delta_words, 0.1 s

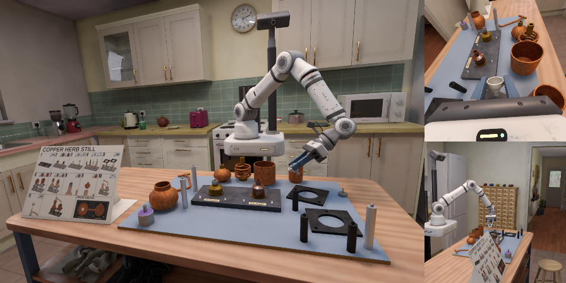R 296 280 794, -80 60 4, 12 10 99, 37. Base. Camera 402, -1 20 98, 100 7 0

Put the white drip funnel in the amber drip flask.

R left 64 up 25 near 24 tipaway 2 ccw 5 tipleft 16 close 5 B500500500
